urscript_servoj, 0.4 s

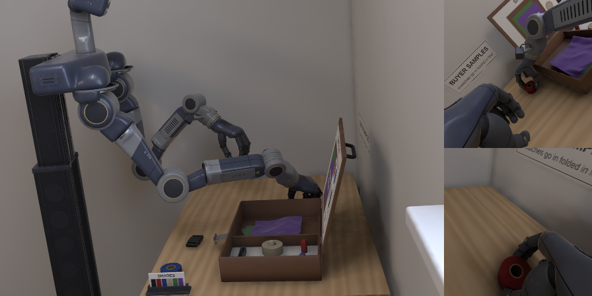R joints 0 40 -6 51 33 -55 -15, 655 -69 21, -3 34 -94, 96 28 7, 49, tips 16 15 124, 23 79 126, 6 79 125, -10 40 61, -21 40 55. L joints -3 16 -12 117 14 -87 -9, 462 59 163, 15 -9 -99, -85 50 -17, 20, tips 15 -29 124, 21 -65 125, 4 -64 125, -12 -65 121, -27 -67 109. Torso joints 604. Base. Camera 374 -1828 696, 2 97 -25, 99 -5 -10
servoj([0.0013, 0.6938, -0.1108, 0.8905, 0.5791, -0.9532, -0.2587]) # right
rq_move(124) # right
set_thumb([0.016, 0.015, 0.124]) # right
set_index([0.023, 0.079, 0.126]) # right
set_middle([0.006, 0.079, 0.125]) # right
set_ring([-0.010, 0.040, 0.061]) # right
set_little([-0.021, 0.040, 0.055]) # right
servoj([-0.0606, 0.2767, -0.2015, 2.0464, 0.2379, -1.5117, -0.1624]) # left
rq_move(201) # left
set_thumb([0.015, -0.029, 0.124]) # left
set_index([0.021, -0.065, 0.125]) # left
set_middle([0.004, -0.064, 0.125]) # left
set_ring([-0.012, -0.065, 0.121]) # left
set_little([-0.027, -0.067, 0.109]) # left
set_torso([0.604])
set_base([0.000, 0.000, 0.0000])

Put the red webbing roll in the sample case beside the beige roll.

servoj([0.0026, 0.6998, -0.1135, 0.9375, 0.5604, -0.9982, -0.2228]) # right
rq_move(163) # right
set_thumb([0.016, 0.032, 0.121]) # right
set_index([0.022, 0.070, 0.125]) # right
set_middle([0.006, 0.069, 0.123]) # right
set_ring([-0.010, 0.041, 0.057]) # right
set_little([-0.021, 0.041, 0.052]) # right
servoj([-0.0606, 0.2766, -0.2016, 2.0477, 0.2376, -1.5125, -0.1621]) # left
rq_move(200) # left
set_thumb([0.015, -0.028, 0.125]) # left
set_base([0.000, 0.000, -0.0005])
